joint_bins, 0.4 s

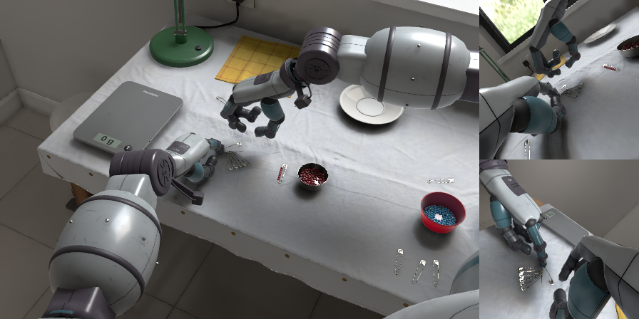R joints -1 81 32 105 80 -48 6, 645 -602 36, 3 4 -100, 99 10 4, 6, tips 24 39 133, 26 77 135, 8 55 93. L joints 109 -8 -89 65 88 -36 -19, 703 -468 -10, 2 -25 -97, -10 96 -26, 0, tips 44 -95 117, 40 -138 149, 8 -50 80. Torso joints 290. Camera 283 187 877, 30 -61 -73, -89 -45 1

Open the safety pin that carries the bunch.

136 132 116 115 186 129 42 14 128 128 128 128 128 128 128 128 128 128 128 128 128 128 128 128 0 128 128 128 128 129 128 128 128 128 128
